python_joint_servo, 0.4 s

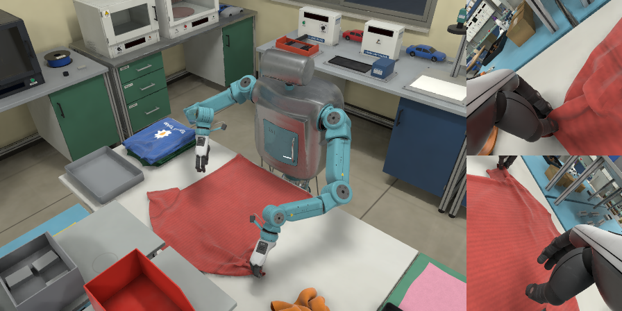R joints 64 43 -45 125 55 -89 33, 485 -148 158, 0 -1 -100, 87 50 -1, 36, tips 15 21 124, 21 72 126, 4 72 125. L joints 58 33 -41 75 24 -69 44, 668 323 24, 4 1 -100, -95 -31 -4, 0, tips 15 -34 124, 21 -50 126, 5 -49 126. Torso joints 250. Base. Camera 1313 896 1204, -55 -58 -60, -70 72 -4
right.servo_j([1.113, 0.745, -0.782, 2.176, 0.965, -1.550, 0.569])
right.gripper.move(0.036)
right.move_thumb(0.015, 0.021, 0.124)
right.move_index(0.021, 0.072, 0.126)
right.move_middle(0.004, 0.072, 0.125)
left.servo_j([1.007, 0.579, -0.708, 1.308, 0.420, -1.212, 0.760])
left.gripper.move(0.000)
left.move_thumb(0.015, -0.034, 0.124)
left.move_index(0.021, -0.050, 0.126)
left.move_middle(0.005, -0.049, 0.126)
torso.move(0.250)
base.move(0.000, 0.000, 0.000)

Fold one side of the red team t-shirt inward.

right.servo_j([1.113, 0.744, -0.783, 2.175, 0.964, -1.549, 0.569])
right.move_thumb(0.015, 0.021, 0.125)
left.servo_j([1.065, 0.521, -0.716, 1.171, 0.418, -1.165, 0.715])
left.move_thumb(0.019, -0.067, 0.110)
left.move_index(0.018, -0.029, 0.115)
left.move_middle(0.005, -0.036, 0.119)
base.move(-0.018, 0.000, 0.000)
